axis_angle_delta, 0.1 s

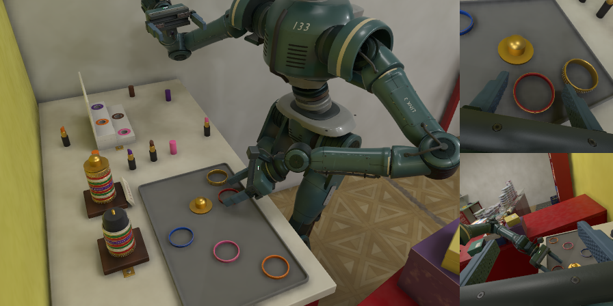R 398 -97 382, 15 99 -7, 99 -15 -8, 110. L 432 160 31, 57 -55 -61, -70 -72 0, 75. Base. Camera 890 762 703, -49 -65 -59, -80 60 0

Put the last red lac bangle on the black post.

right position: 0.0 0.0 0.0
left position: 0.1 0.0 -0.8; rotation: 0.15 -0.93 0.33 0.1
